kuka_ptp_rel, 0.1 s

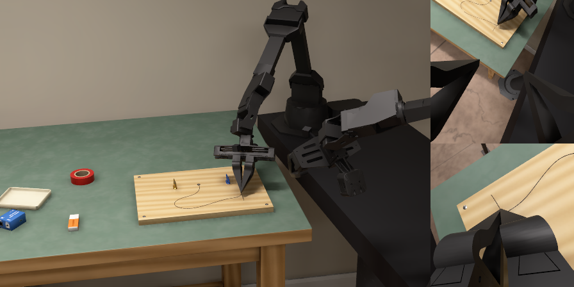R joints 48 25 100 40 18 129, 401 -27 35, 28 61 -74, 91 -41 0, 0. L joints 34 -13 122 39 45 118, 317 184 168, 16 -65 -74, -96 -26 2, 66. Camera 833 1471 836, -22 -89 -40, -97 25 -3

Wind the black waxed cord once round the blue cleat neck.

R: PTP_REL {A1 -0.20, A2 -0.95, A3 1.77, A4 2.12, A5 -0.41, A6 -2.66}
